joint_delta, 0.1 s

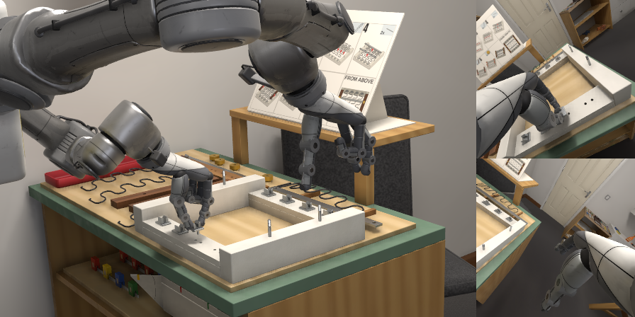R joints 55 103 -61 121 -108 48 -133, 504 -396 235, 0 0 -100, 100 -1 0, 104, tips 9 -10 133, 26 112 135, 7 113 135, -11 43 72. L joints 46 14 -80 123 8 -114 96, 449 -73 86, 4 0 -100, -100 -1 -4, 4, tips 16 -36 134, 18 -62 135, 7 -49 67, -11 -46 60. Torso joints 750. Base. Camera -300 -1278 592, 56 79 -26, 81 -59 -5

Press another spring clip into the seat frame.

Rt500500500r500500501 L499501500501499500500496t501489497i502511496m500500500r500500501 B500500500
